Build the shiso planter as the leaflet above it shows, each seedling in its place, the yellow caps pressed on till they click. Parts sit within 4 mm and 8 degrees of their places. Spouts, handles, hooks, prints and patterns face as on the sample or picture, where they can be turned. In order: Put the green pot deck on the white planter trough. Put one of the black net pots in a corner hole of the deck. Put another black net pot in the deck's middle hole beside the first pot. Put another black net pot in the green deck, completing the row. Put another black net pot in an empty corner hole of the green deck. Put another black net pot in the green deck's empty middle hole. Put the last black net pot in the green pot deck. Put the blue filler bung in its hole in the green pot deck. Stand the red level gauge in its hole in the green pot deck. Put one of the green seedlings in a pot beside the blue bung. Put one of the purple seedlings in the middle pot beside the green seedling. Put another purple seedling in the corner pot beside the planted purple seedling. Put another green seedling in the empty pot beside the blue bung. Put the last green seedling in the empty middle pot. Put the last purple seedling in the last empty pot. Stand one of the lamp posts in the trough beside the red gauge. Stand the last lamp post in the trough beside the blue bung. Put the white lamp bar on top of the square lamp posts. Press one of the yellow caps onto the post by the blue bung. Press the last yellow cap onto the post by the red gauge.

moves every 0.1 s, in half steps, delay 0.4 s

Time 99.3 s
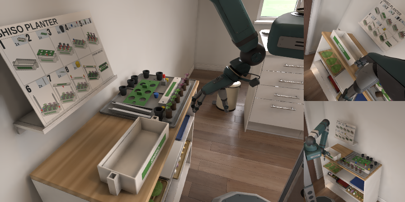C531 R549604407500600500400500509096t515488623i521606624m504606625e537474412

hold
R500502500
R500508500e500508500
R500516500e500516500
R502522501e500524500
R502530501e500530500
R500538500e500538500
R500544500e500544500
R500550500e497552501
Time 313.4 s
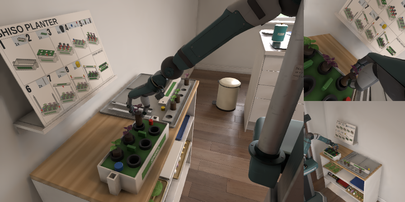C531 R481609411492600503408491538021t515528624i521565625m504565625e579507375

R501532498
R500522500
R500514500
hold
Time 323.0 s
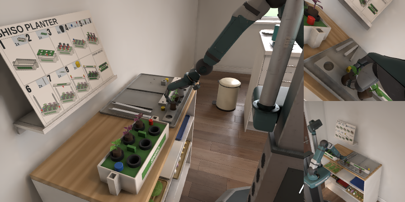C531 R520629465491600503407491535023t515526624i521565625m504564625e603509438

R500430500
R502436501
R502446501
R500456500
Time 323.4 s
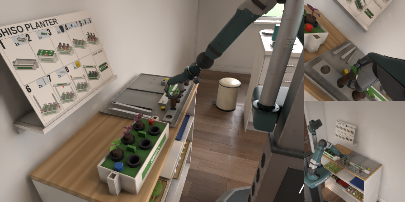C531 R520621465491600503407491535023t515527624i521565625m504564625e607506436

R500466500498500499500
R500476500
R500486500500500500500
hold
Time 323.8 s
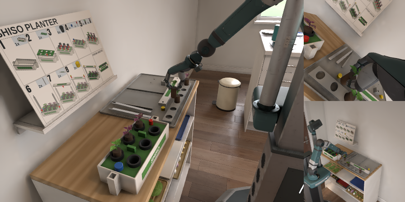C531 R520607465491600503407491535023t515527624i521565625m504564625e616500433

R500498500
hold
hold
hold
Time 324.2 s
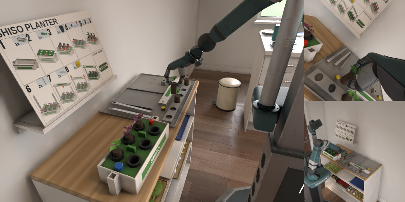C531 R520603465492600503407491535023t515527624i521565625m504564625e618499432

B498500500
B492500499
B483500498
B474500497
B466500496
B459500495
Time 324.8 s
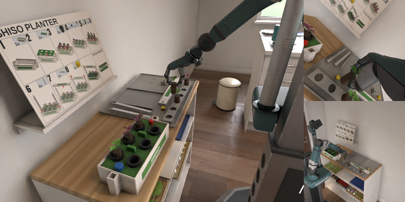C531 R520603465492600503407491535023t515527624i521565625m504564625e618499432

B452500495
B446500494
B440500494
B436501493
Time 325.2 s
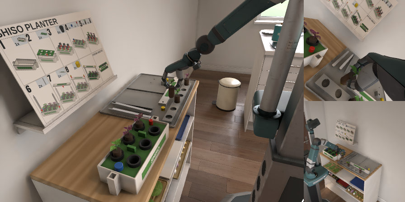C531 R516603454492600503407491536023t515527624i521565625m504564625e615499422

B433501493
B431500494
Rt501503500 B431500495
B431501492
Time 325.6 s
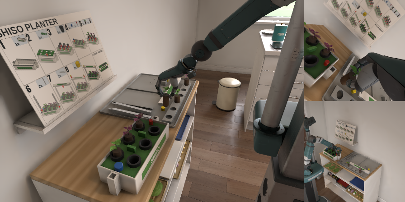C531 R507603431492600503408491538023t515527624i521565625m504564625e604499395

B432501492
B434500495
B437500496
B443500494
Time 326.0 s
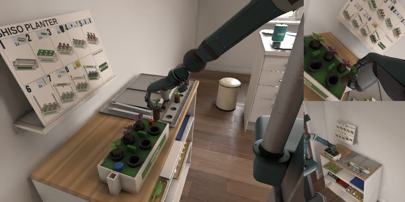C531 R497603408492600504409491540023t515527624i521565625m504564625e595499374

B448500494
B455500495
B462500495
B469500496
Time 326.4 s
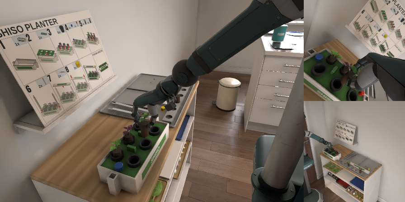C531 R487603385492600504409491541022t515527624i521565625m504564625e584499349

B478500498
B487500499
hold
hold
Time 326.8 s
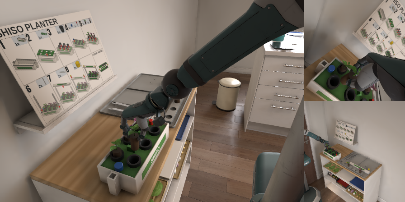C531 R480603370492600504410491543022t515527624i521565625m504564625e576499331

hold
hold
B500500500
R501506498
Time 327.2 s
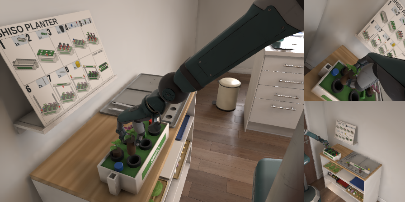C531 R478603366492600504410491543022t515527624i521565625m504564625e573499325

R499512496
R499520496
R499524496500498500500
R501518498m500498499
